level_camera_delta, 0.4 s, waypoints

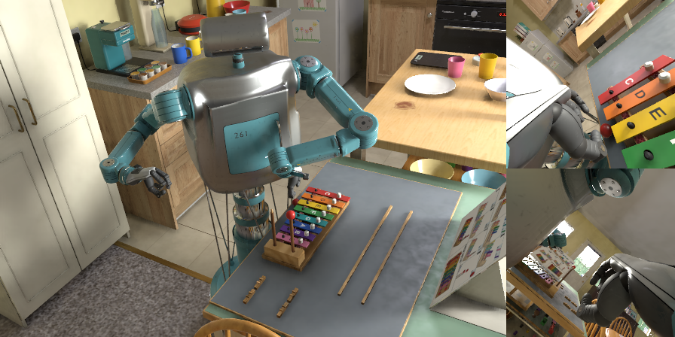R -366 918 1315, 67 65 -36, 57 -76 -31, 11, tips 17 28 107, 18 65 108, 6 43 74. L 52 1032 1421, 0 100 0, -32 0 -95, 25, tips 16 -20 106, 16 -74 107, 7 -44 74. Base. Camera 1098, -5 54 84, 100 9 0

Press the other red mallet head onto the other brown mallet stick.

R500500500501500499501t500499500i500501500m500500499 L500505499500500500501i500500500m500500500 B500500500
